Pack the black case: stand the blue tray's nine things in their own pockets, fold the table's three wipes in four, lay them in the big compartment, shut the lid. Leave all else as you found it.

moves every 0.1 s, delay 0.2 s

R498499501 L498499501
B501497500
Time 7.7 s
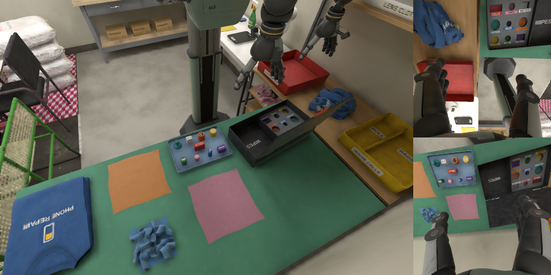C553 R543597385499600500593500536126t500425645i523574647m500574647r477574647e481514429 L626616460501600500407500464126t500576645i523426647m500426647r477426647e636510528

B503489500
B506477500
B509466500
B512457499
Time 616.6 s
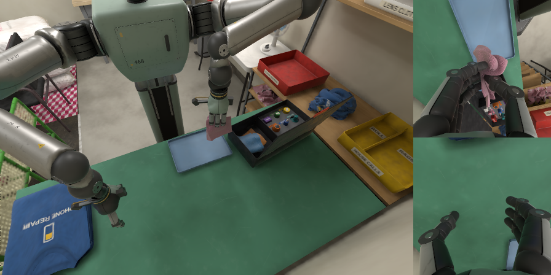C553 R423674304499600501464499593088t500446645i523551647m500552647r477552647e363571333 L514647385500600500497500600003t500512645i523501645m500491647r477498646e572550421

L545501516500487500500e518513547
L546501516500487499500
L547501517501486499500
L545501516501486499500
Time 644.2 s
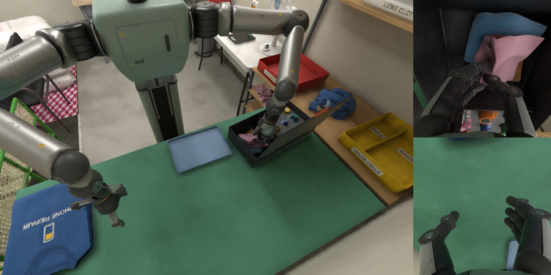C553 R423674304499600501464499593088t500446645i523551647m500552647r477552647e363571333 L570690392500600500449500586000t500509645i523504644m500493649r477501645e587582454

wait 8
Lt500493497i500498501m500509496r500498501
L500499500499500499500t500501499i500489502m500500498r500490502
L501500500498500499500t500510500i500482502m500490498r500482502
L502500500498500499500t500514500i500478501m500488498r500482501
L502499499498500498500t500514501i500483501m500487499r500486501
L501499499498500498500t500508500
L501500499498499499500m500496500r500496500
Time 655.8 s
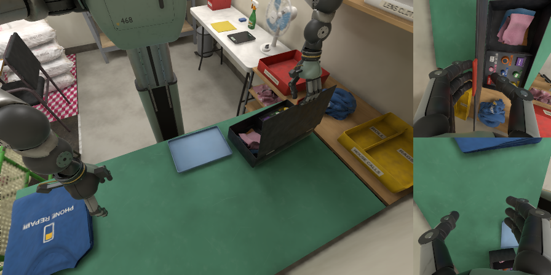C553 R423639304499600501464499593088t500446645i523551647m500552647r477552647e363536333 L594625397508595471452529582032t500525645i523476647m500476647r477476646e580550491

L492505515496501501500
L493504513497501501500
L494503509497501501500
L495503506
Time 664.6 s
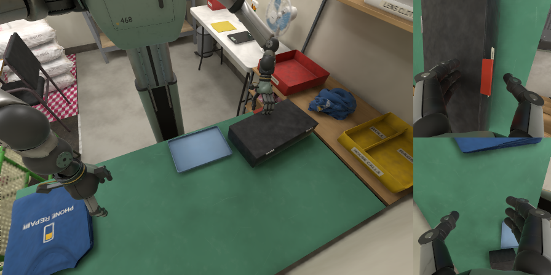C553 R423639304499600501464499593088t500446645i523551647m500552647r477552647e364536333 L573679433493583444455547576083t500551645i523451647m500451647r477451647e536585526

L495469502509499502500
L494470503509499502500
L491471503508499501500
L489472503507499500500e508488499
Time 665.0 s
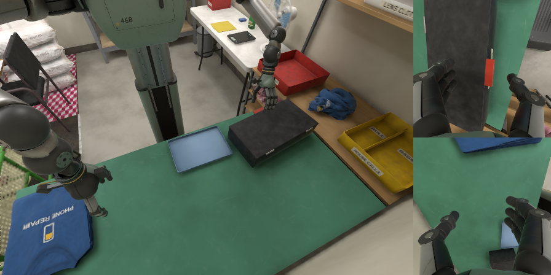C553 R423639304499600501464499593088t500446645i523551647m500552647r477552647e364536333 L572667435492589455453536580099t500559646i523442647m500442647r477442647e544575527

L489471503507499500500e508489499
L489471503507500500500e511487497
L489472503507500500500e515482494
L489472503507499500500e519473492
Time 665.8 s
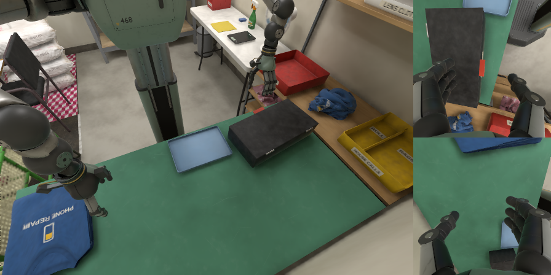C553 R423639304499600501464499593088t500446645i523551647m500552647r477552647e364536333 L564643437492596475450518585100t500560645i523442647m500442647r477442647e554558525

L497494501e506493495
L499498501501500500500
hold
hold
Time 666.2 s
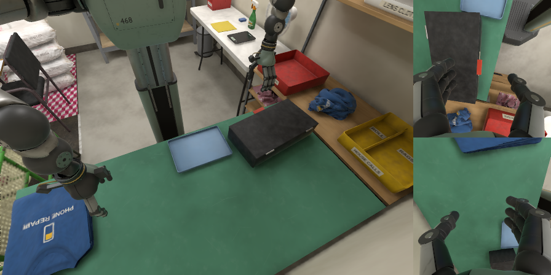C553 R423639304499600501464499593088t500446645i523551647m500552647r477552647e364536333 L561638438492597479450514585100t500560645i523442647m500442647r477442647e558552523

hold
hold
hold
hold
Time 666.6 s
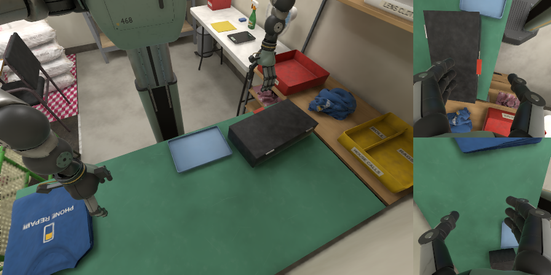C553 R423639304499600501464499593088t500446645i523551647m500552647r477552647e364536333 L561638438492598480450513585100t500560645i523442647m500442647r477442647e558552523

hold
hold
hold
hold
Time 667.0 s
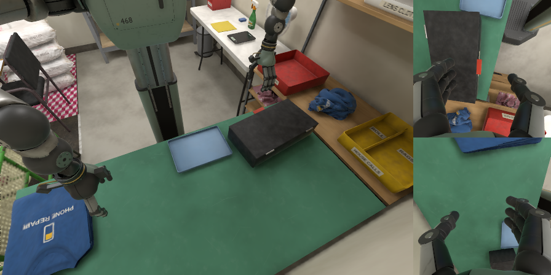C553 R423639304499600501464499593088t500446645i523551647m500552647r477552647e364536333 L561638438492598480450513585100t500560645i523442647m500442647r477442647e558552523

hold
hold
hold
hold
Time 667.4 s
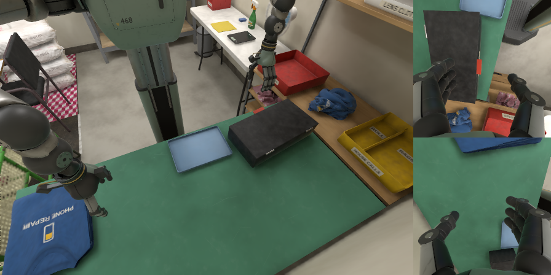C553 R423639304499600501464499593088t500446645i523551647m500552647r477552647e364536333 L561638438492598480450513585100t500560645i523442647m500442647r477442647e558552523

done
